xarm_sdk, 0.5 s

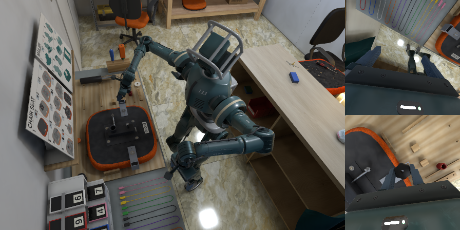R 435 -372 166, 31 -23 -92, -58 -81 1, 39. L 449 366 385, 0 0 -100, 0 -100 0, 110. Base. Camera 732 640 1277, -37 -50 -78, -85 52 7
right.set_servo_cartesian([435.0, -371.7, 165.7, 179.4, -22.5, -35.4])
right.set_gripper_position(300)
left.set_servo_cartesian([449.0, 366.3, 385.3, -179.9, 0.0, -0.1])
left.set_gripper_position(850)
base.move(0.0, 0.0, 0.0)

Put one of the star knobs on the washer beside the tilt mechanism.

right.set_servo_cartesian([442.1, -306.5, 172.0, 180.3, -19.2, -30.3])
right.set_gripper_position(223)
left.set_servo_cartesian([448.9, 366.4, 385.3, -180.0, 0.0, -0.1])
base.move(-0.1, 0.0, 0.0)
